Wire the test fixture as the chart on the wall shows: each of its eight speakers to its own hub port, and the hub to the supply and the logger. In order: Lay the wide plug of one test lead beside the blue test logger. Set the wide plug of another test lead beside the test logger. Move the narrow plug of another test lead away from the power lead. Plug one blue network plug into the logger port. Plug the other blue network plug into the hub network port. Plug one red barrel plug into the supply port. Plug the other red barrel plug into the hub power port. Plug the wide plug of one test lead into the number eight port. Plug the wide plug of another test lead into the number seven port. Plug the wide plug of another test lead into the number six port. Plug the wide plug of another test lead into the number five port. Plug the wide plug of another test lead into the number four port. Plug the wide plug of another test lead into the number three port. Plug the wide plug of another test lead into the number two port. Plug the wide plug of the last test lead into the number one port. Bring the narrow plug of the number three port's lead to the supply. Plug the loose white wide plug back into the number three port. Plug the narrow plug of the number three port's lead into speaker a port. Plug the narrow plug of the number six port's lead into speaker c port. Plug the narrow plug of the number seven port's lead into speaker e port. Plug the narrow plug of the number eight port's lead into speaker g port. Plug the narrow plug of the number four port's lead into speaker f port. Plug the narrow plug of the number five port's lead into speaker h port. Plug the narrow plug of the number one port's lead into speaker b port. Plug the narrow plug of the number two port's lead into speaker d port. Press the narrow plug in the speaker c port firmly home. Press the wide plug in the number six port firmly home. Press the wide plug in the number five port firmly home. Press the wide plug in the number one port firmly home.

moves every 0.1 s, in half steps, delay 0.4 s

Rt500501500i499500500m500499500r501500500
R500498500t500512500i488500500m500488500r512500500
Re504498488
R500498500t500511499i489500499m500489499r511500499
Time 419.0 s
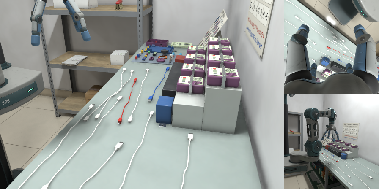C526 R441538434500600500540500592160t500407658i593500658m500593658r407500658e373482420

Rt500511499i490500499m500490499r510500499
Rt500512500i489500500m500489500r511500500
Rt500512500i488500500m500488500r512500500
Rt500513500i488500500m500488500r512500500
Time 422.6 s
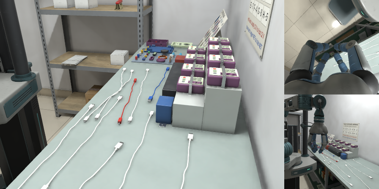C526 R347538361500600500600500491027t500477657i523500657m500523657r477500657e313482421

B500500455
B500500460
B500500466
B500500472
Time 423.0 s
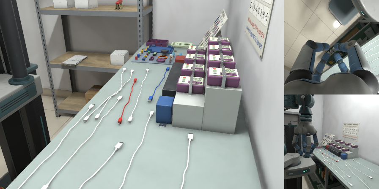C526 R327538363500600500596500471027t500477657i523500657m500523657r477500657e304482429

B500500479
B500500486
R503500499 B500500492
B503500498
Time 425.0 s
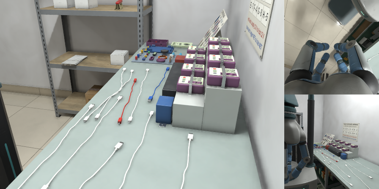C526 R295538323500600500591500459027t500477657i523500657m500523657r477500657e280482391

B507500534
R501500498 B508500540
B509501545
B510501550
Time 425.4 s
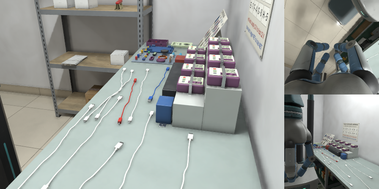C526 R300538319500600500593500465027t500477657i523500657m500523657r477500657e281482387

B512501554
B513501559
B513501564
R502500501 B514501568
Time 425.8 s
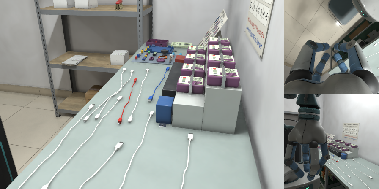C526 R311538314500600500597500476027t500477657i523500657m500523657r477500657e284482380

B515501571
B516501574
B516501577
B517502579
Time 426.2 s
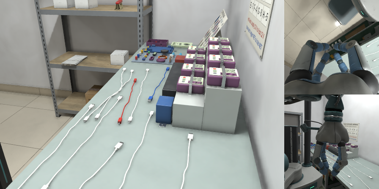C526 R332538307500600500600500497027t500477657i523500657m500523657r477500657e292482364

B517502581
B517502582
B517502582
B518502583
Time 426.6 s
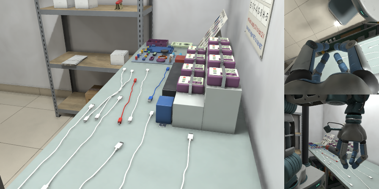C526 R352538305500600500598500517027t500477657i523500657m500523657r477500657e300482355

B518502582
B517502581
B517502580
B517502579
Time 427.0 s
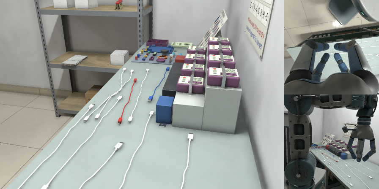C526 R378538309500600500591500542027t500477657i523500657m500523657r477500657e315482343

B516502577
B515502574
B515502571
B514502568
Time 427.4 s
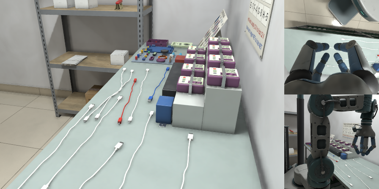C526 R402538318500600500577500564027t500477657i523500657m500523657r477500657e332482336

B513502564
B512502560
B511501555
B510501550
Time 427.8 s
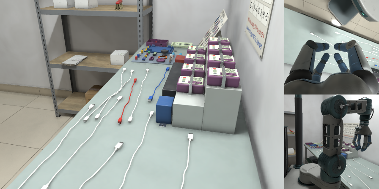C526 R421538332500600500561500580027t500477657i523500657m500523657r477500657e350482333

B510501546
B509501541
B507501535
B505501529
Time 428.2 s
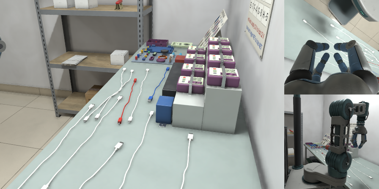C526 R434538345500600500545500589027t500477657i523500657m500523657r477500657e363482334

R498500499 B504501524
B503501518
R499500497 B502501511
hold
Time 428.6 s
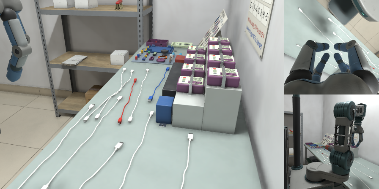C526 R441538356500600500534500594027t500477657i523500657m500523657r477500657e374482336

hold
hold
hold
R502500501 B500500500
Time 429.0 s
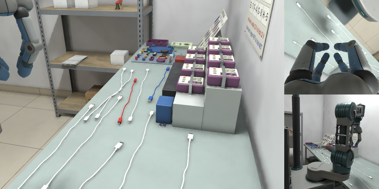C526 R442538359500600500530500595027t500477657i523500657m500523657r477500657e376482337

R506502505500502500500
R516506517503504499500
R529510531503506499500
R541514543504508500500
R552518556505512498500
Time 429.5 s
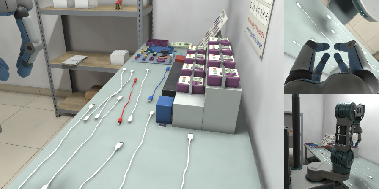C526 R443538359500600500531500595027t500477657i523500657m500523657r477500657e377482337

R559522569506516496500e551500537
R565524580506518496500e554500548
R572528593505520496500e562502554
R573534603505522494500e565504562
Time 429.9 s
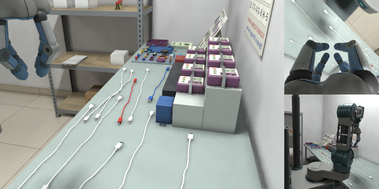C526 R451541368500600503537497593027t500477657i523500657m500523657r477500657e385482340

R573538612505522491500e564504573
R570540621503524490500e561504583
R564544625501526489500e556506592
R557546626500526487500e547508601
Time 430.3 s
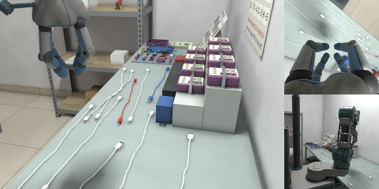C526 R464547384503600506548493587027t500477657i523500657m500523657r477500657e395482348

R548546626498524486500e537510607
R537546625497522483500e529510609
R528544620496522482500e520510611
R519542613495522479500e508512612
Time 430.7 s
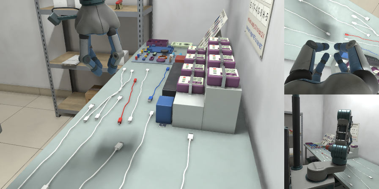C526 R480557413510599507564488576027t500477657i523500657m500523657r477500657e412484371

R509538606493520478500e499512607
R501534595493516478500e491512601
R495528585495514479500e483512595
R489524573495512479500e479514586
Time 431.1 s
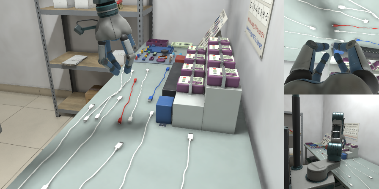C526 R487567438522598501574482565027t500477657i523500657m500523657r477500657e417487395

R486518562494510481500e476512573
R485512551496510482500e477510562
R486510540497508485500e478508552
R489508530497504489500e482506540
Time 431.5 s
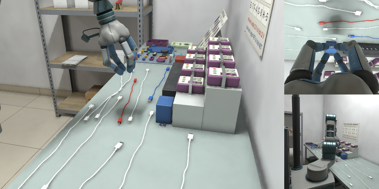C526 R487573456535594494578475557027t500477657i523500657m500523657r477500657e415490414

R492504520497502492500
R495502511
hold
hold
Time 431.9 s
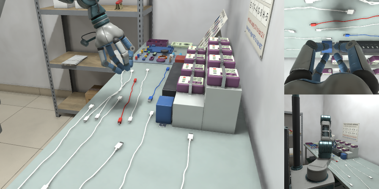C526 R484575465543590490578469554027t500477657i523500657m500523657r477500657e411491424

R500500500
R500508500
R500518500
R500532500
R500542500
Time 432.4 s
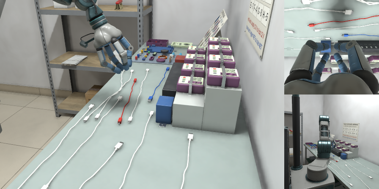C526 R484576467545588489578467554027t500477657i523500657m500523657r477500657e410492427

R500548500
R500548500501500498500
R498536499
R498524499
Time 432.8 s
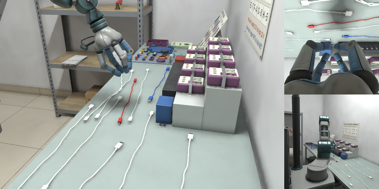C526 R484580467545588489578467554027t500477657i523500657m500523657r477500657e411493428

R500512500
hold
hold
hold
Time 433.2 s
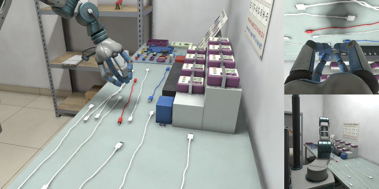C526 R484590467546588489578466553027t500477657i523500657m500523657r477500657e413495431

hold
R499500484500502500500t500499500i501500500m500501500r499500500
R498498465500506500500
R496498437500510500500
R494500416499516502500
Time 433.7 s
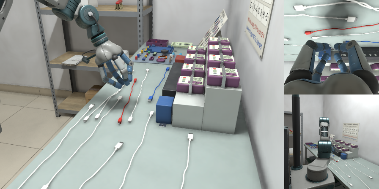C526 R484591467546588489577466554027t500477657i523500657m500523657r477500657e413495431

R493502400499524502500
R490502396501530503500
R489500393502532501500
R488500393500534500500
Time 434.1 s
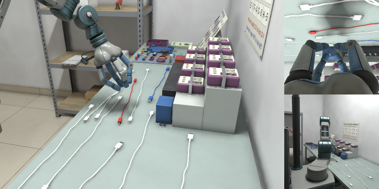C526 R483591460546588487579466551029t500476657i524500657m500524657r476500657e413493427

R488502393499534502500
R487502394499534502500
R489502393499534502500
R488500393499534502500
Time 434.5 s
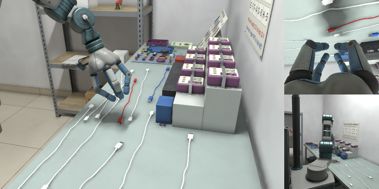C526 R481591435541589478589466531029t500476657i524500657m500524657r476500657e412488414

R487502394501532503500
R488502393501534503500
R489502393500534500500
R489502393500534500500
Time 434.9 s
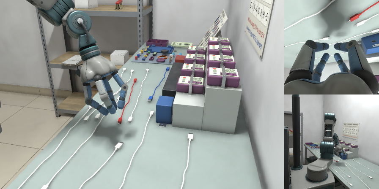C526 R478591414535589470594467510029t500476657i524500657m500524657r476500657e412486407

R488500393500534500500
R488500393501532503500
R488502395501532503500
R489502393500534500500
